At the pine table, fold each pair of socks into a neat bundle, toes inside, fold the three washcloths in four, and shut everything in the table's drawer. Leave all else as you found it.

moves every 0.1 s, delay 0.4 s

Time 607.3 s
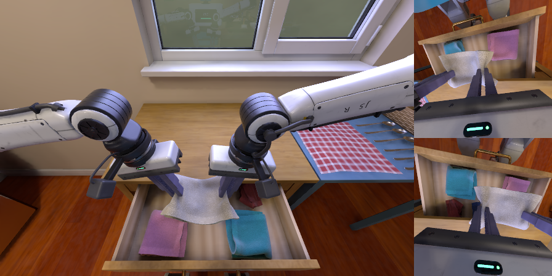C545 R511601292487599499401487501010e592511290 L478597292527596500404527501010e387540282 E500545

R498519489 L499510489500500497500
R498519490 L499511490500500497500
R498519491 L499511492500500497500
R498519493 L499510494500500497500
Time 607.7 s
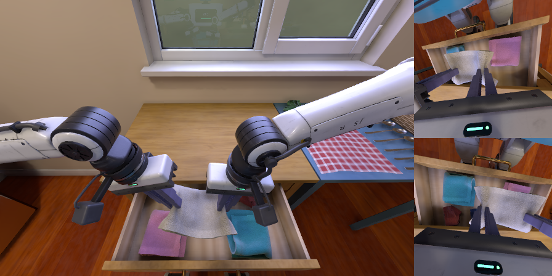C545 R510607286487599499401487501010e589512291 L478599286531595499405531500010e383542279 E500545

R498518494 L499509494
R498517495 L499509495500500498500
R499515496 L499508496
R499508498
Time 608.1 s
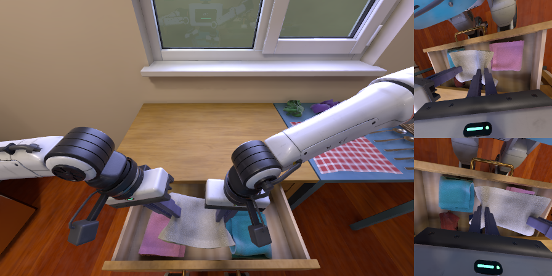C545 R509616281487599499401487501010e585516294 L478604282535594499406535500010e380546275 E500545

R500502500 L500501499
L500500500
hold
L500500500500500499500
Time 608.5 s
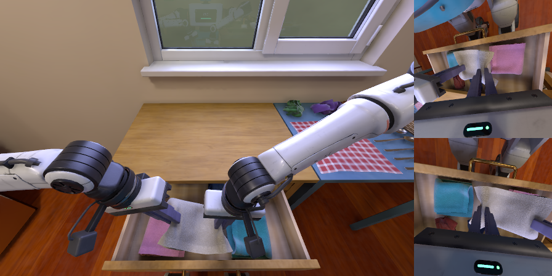C545 R508623279487599499401487501010e582521296 L477608279537593499407537500010e378548271 E500545

hold
hold
hold
hold
hold
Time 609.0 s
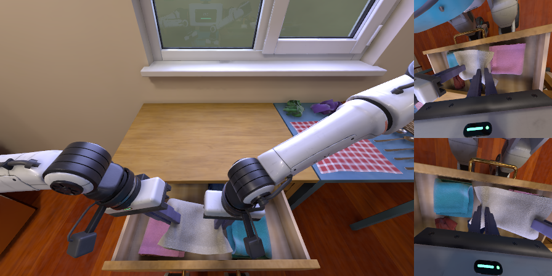C545 R508623279487599499401487501010e582521297 L477608279537593499407537500010e378548271 E500545

R498504500501500500500 L499503501
R496508500e491502503 L499506501500500498500
R495511500 L499508500
R495513501 L498509500501500497500
R495515500500499500500 L499510501501500497500
R494515500501499499500 L500512500500500497500
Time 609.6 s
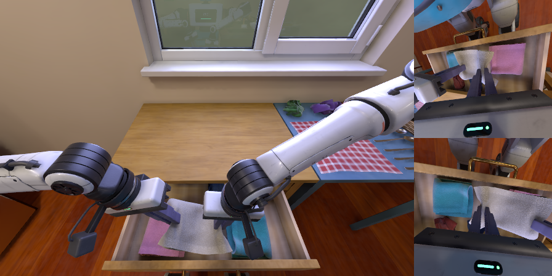C545 R508624279487599500401487501010e581522297 L477609280538593499407538500010e377548271 E500545

R495516500 L501513501500500497500
R496516500 L501513500500500497500
R497515500500500500500 L502512500500500497500
R497514500500500499500 L502512500501500497500
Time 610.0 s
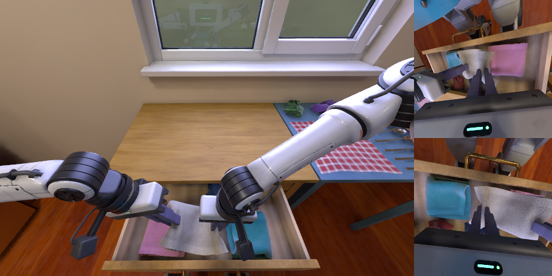C545 R506630280487599500401487500010e577525299 L476613280542591500409542501010e375550267 E500545

R497512500 L502511500500500497500
R499510500 L502509500500500498500
R500506500 L501505500
hold
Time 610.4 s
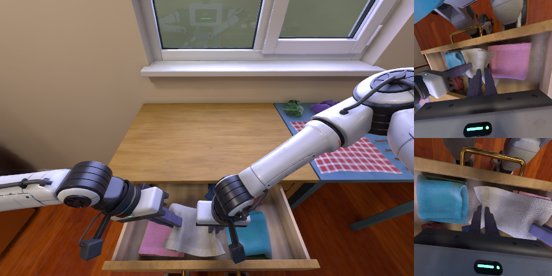C545 R504637280488599500401488500010e573530300 L477619280545589500411545501010e374553264 E500545

hold
hold
hold
R504500500500500499511
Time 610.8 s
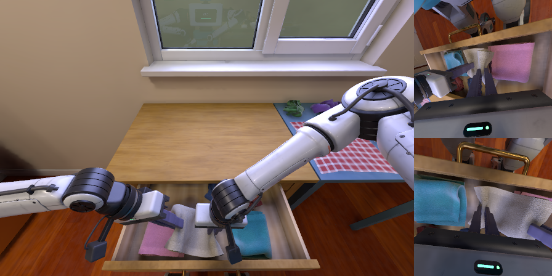C545 R503641280489599500401489500010e571534301 L478622280547588500412547501010e373555262 E500545

R508499500500501499530
R509497500
R507495500500500500525
R504487500500500501500
R503478500500500502500
R503474500500500502500e513480495
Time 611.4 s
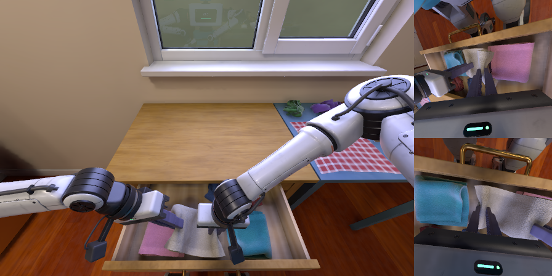C545 R506640280490599500401490501028e572533300 L478622280547588500412547501010e373555262 E500545

R505474500500500502500e516478494
R508475502500500502500e521480492
R512476503499500502500e524481489
R517476504499500502500
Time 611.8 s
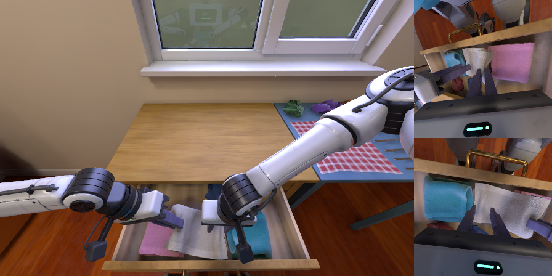C545 R508633280488599501401488501043e577529299 L478622280547588500412547501010e373555262 E500545

R520476505
R523477506500500501500
R525477507500500502500
R526479508500500502500
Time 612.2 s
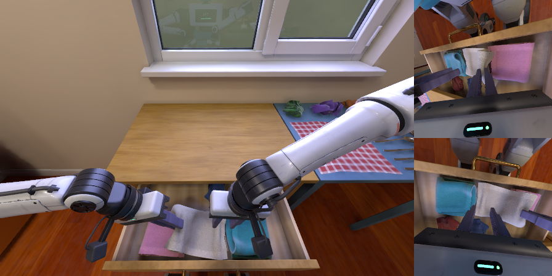C545 R512622281484599500401484501043e585521295 L478623280547588500412547501010e373555262 E500545

R527480508500500501500
R526482508500500501500
R525483508500500502500
R526484507500500502500
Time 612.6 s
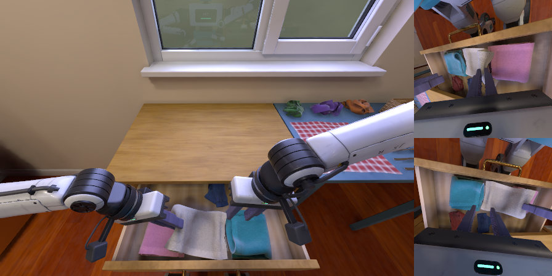C545 R522612283481598500402481501043e601515285 L478623280547588500412547501010e373555262 E500545

R526485508500500502500
R525486508500500503500
R525487508500500503500e519508468
R526487509500500502500
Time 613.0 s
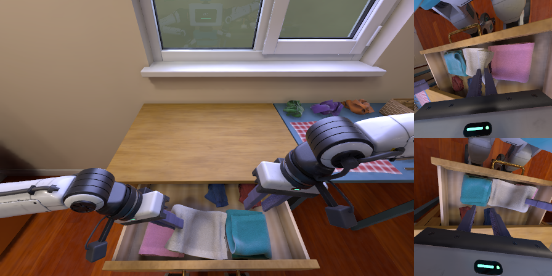C545 R534604287478598500402478501043e617515271 L478623280547588500412547501010e373555262 E500545

R525488509500500502500
R524490509500500502500
R524491508499500501500
R523492507499500501500
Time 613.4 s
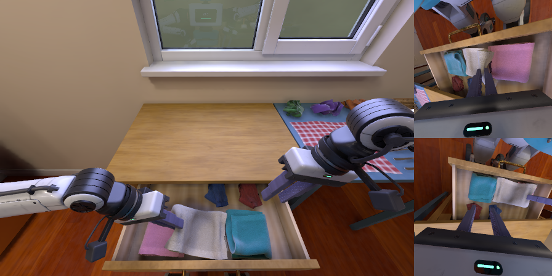C545 R545597290473596501404473500043e627519256 L478622280547588500412547501010e373555262 E500545

R522493508500500502500
R521494507
R520495507500500501500
R517496507500500501500
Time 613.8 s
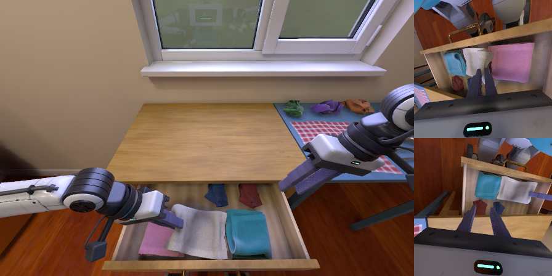C545 R556592294470595500405470500043e633524246 L478622280547588500412547501010e373555262 E500545

R514497505500500501500
R509499503
R503500501
hold
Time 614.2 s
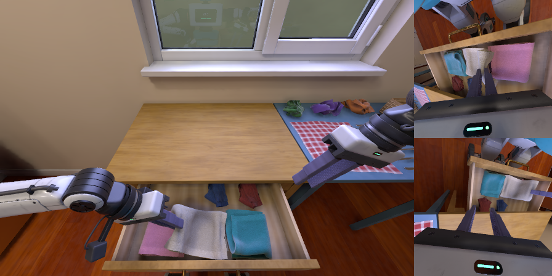C545 R565590297467594500406467500043e635528239 L478622280547588500412547501010e373555262 E500545

hold
L503500499500500502500
L506500500500500505500
L507501500500500508500e518502526
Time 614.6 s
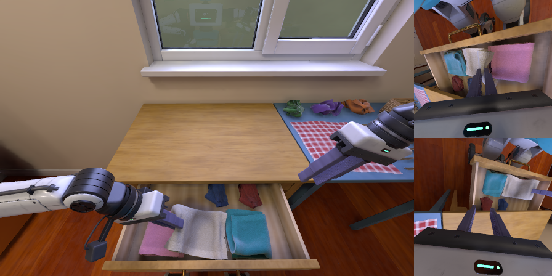C545 R568589298467594500406467500043e635529237 L478622280547588500412547501010e373555262 E500545

L507501500500500509500
L507500500500500510500
L508500500500500511500
L510501500500500511500
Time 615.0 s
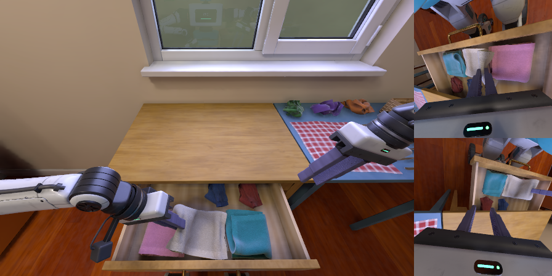C545 R568589298467594500406467500043e635529238 L479622280543590500410543501010e376556266 E500545

L510501500500500512500
L510501500500500512500
L511502500500500513500
L512504500500500513500
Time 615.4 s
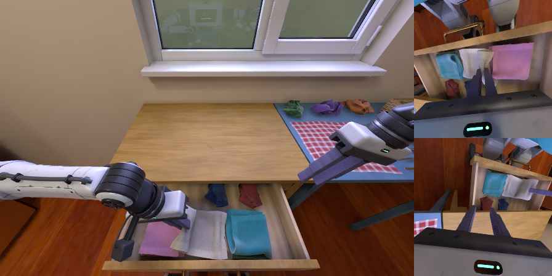C545 R568589298467594500406467500043e635529238 L483622280528596500404528501009e387557279 E500545

L512506500500500513500
L512507500500500513500
L512507500500500514500
L511508500501500513500
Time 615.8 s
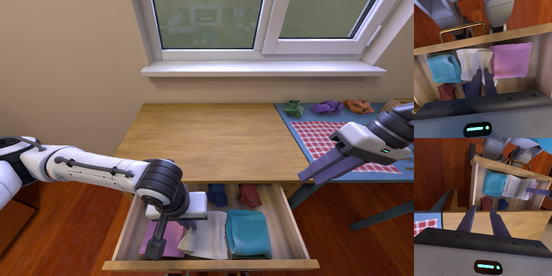C545 R568589298467594500406467500043e635529238 L488623280509600500400509500009e405557291 E500545

L511509500501500512500
L510510499500500511500e537499502
L510510499500500510500e536495501
L509511500500500509500e534491500
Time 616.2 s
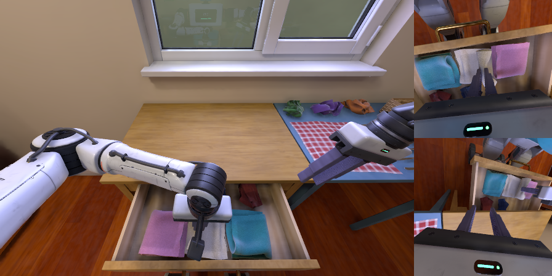C545 R568589298467594500406467500043e635529238 L493626280488599500401488500009e426558298 E500545

L509510500500500509500e532494498
L509509500500500508500
L508509500500501507500
L508508500500501506500
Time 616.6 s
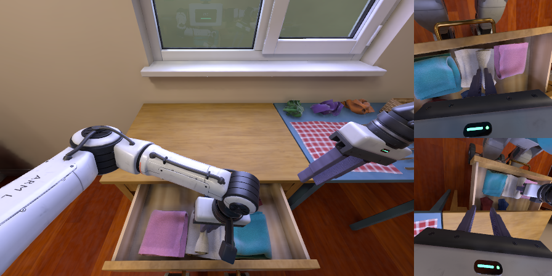C545 R568589298467594500406467500043e635529238 L498631279471596500404471500009e443557299 E500545

L508507500500500505500
L507506500500500505500
L505505500500500504500
L503503500501500502500
